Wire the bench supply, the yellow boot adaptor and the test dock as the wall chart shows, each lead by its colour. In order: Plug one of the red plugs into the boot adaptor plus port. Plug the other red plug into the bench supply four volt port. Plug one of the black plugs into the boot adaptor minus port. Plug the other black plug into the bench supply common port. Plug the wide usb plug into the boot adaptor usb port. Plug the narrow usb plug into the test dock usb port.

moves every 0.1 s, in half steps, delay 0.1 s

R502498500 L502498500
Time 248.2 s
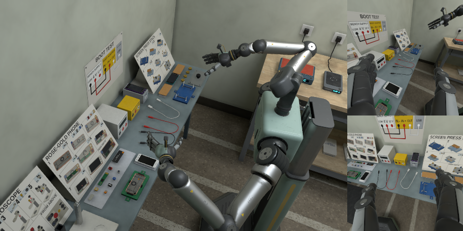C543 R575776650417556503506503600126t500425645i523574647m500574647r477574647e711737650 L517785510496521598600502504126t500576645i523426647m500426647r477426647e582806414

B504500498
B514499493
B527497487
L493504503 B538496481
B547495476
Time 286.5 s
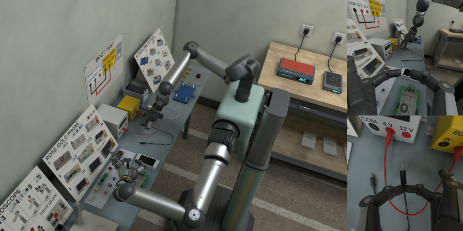C543 R492856604464593505508498600000t500488629i523578645m500506631r477592637e551755655 L481822508512521597599502487016t500518629i523398629m500484631r477398629e549803424

R472500579500532498500i500504498r500494504
R477516573500530498500i500503498
R480526562500526500500
R490530537500516500500
R498528514
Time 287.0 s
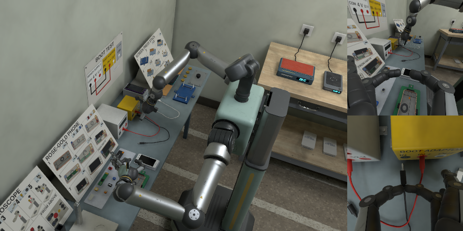C543 R485859623468594513534499594000t500488629i523583642m500506631r477585642e554757660 L481822508512521597599502487016t500518629i523398629m500484631r477398629e549803423

R502518502
hold
hold
hold
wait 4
R500498502498500498500
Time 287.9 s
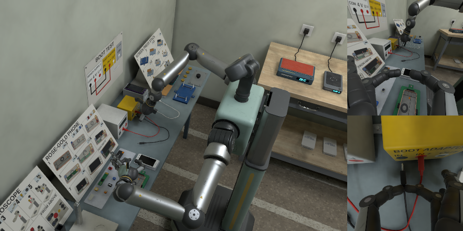C543 R485862623469594514535498594000t500488629i523583642m500506631r477585642e553760660 L481822508512521597599502487016t500518629i523398629m500484631r477398629e549803423

R495498503497502493500
R495498503497502491500
R495498503497500491500
R495498503497500493500
R493500505
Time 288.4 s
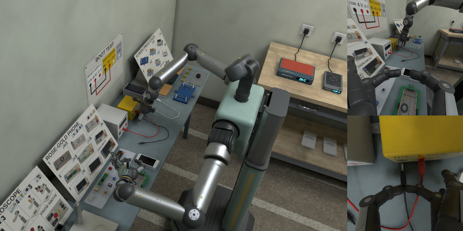C543 R483862624474596512536498593000t500488629i523583642m500506631r477585642e552760659 L481822508512521597599502487016t500518629i523398629m500484631r477398629e549803423

R491500505500500498500
R489498506
R489498506
R487498508i500501500m500494496r500499500
R484498510t500504498i500499501m500493496r500497501
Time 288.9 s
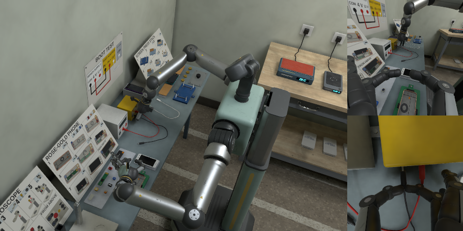C543 R481862625476596511536498593000t500488629i523583642m500506631r477585642e551760657 L481822508512521597599502487016t500518629i523398629m500484631r477398629e549803423

R484498510t500505497i500497502m500492495r500496502
R485496508i500495502m500491495r500496502
R484494510t500506497i500496502m500490494r500496502
R486496510t500507496m500489493
R489496508i500498501r500498501
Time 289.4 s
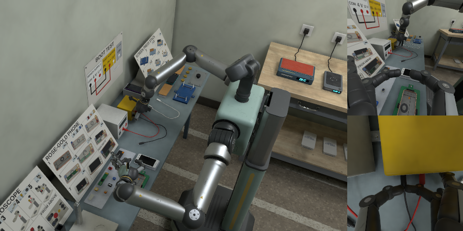C543 R479862626477597511535498593000t500488629i523580644m500506631r477580644e550761656 L481822508512521597599502487016t500518629i523398629m500484631r477398629e549803424

hold
hold
R495496505
R499498504500500502500t500504498i500506497m500494496r500506497
R501498504500500500500t500498499i500516491m500503498r500514492
